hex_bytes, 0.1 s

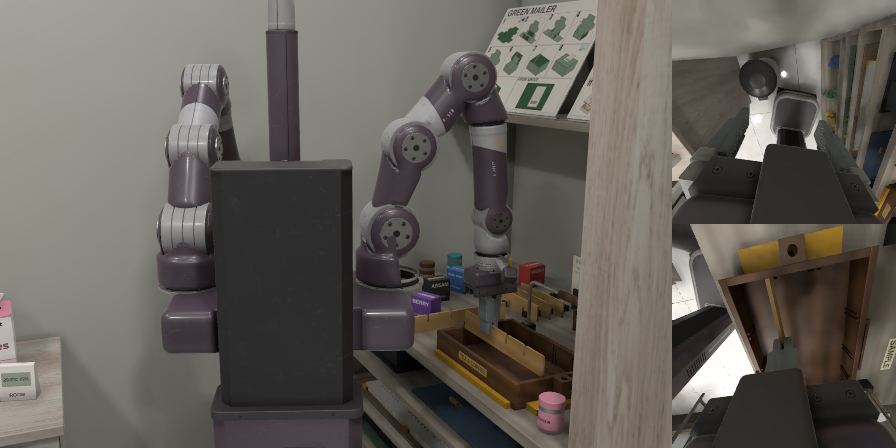R 299 524 1359, 0 100 -1, 93 0 36, 3. L -260 472 1695, 0 100 0, 100 0 2, 94. Base. Camera 605, 0 22 97, 100 1 0

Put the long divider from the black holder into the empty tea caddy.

80580C809800800800FFF800800800800800800000800800800
